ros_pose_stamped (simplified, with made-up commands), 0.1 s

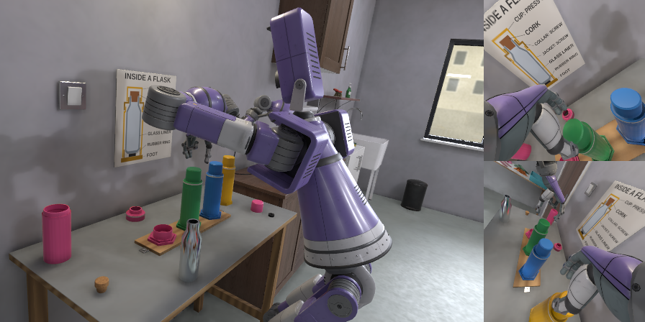R 446 -240 296, 0 0 -100, 54 84 0, 47, tips 15 16 124, 24 78 125, 6 78 125, -10 41 66. L 437 53 287, 1 1 -100, -100 -3 -1, 66, tips 14 -6 125, 24 -88 125, 6 -87 125, -10 -41 61. Base. Camera -240 931 571, 47 -85 -24, -85 -51 13
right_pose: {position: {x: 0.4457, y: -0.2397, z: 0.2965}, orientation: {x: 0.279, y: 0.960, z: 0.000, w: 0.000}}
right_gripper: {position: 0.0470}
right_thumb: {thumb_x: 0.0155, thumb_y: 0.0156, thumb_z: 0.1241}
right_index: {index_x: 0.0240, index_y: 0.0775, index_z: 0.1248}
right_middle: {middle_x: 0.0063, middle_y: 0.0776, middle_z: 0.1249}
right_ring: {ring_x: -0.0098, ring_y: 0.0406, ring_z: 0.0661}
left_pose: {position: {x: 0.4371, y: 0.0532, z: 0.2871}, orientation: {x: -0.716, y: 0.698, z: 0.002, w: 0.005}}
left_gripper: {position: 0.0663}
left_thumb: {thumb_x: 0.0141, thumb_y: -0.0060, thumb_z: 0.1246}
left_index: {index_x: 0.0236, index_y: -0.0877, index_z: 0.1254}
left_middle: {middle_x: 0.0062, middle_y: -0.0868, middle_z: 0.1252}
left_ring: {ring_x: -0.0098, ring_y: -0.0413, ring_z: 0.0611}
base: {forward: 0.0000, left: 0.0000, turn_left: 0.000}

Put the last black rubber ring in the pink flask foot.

right_pose: {position: {x: 0.4459, y: -0.2401, z: 0.2964}, orientation: {x: 0.279, y: 0.960, z: 0.000, w: 0.001}}
right_gripper: {position: 0.0467}
right_thumb: {thumb_x: 0.0155, thumb_y: 0.0154, thumb_z: 0.1241}
right_index: {index_x: 0.0240, index_y: 0.0777, index_z: 0.1248}
right_middle: {middle_x: 0.0066, middle_y: 0.0770, middle_z: 0.1249}
right_ring: {ring_x: -0.0098, ring_y: 0.0407, ring_z: 0.0656}
left_pose: {position: {x: 0.4200, y: 0.0178, z: 0.3091}, orientation: {x: -0.663, y: 0.749, z: 0.001, w: 0.006}}
left_gripper: {position: 0.0438}
left_thumb: {thumb_x: 0.0150, thumb_y: -0.0171, thumb_z: 0.1245}
left_index: {index_x: 0.0236, index_y: -0.0757, index_z: 0.1254}
left_middle: {middle_x: 0.0062, middle_y: -0.0748, middle_z: 0.1252}
left_ring: {ring_x: -0.0098, ring_y: -0.0406, ring_z: 0.0663}
base: {forward: 0.0001, left: -0.0001, turn_left: 0.000}
